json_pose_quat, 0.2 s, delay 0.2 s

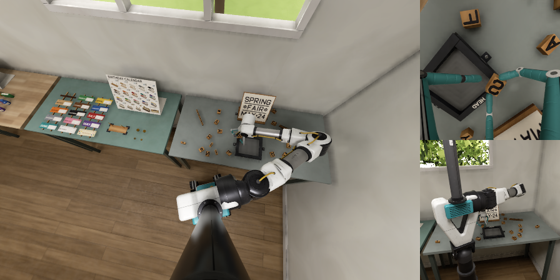R 398 -358 51, 1 0 -100, 99 -14 1, 43, tips 0 -26 171, 25 13 172, -25 13 172. Base. Camera 32 -24 1124, 35 -8 -93, -24 -97 0
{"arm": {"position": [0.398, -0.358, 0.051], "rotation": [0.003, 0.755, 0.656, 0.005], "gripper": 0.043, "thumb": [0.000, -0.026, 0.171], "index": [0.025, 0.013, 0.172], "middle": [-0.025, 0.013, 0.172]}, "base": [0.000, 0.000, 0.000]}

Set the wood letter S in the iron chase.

{"arm": {"position": [0.372, -0.418, 0.051], "rotation": [0.006, 0.959, 0.283, 0.000], "gripper": 0.028, "index": [0.021, 0.012, 0.171], "middle": [-0.021, 0.012, 0.171]}}
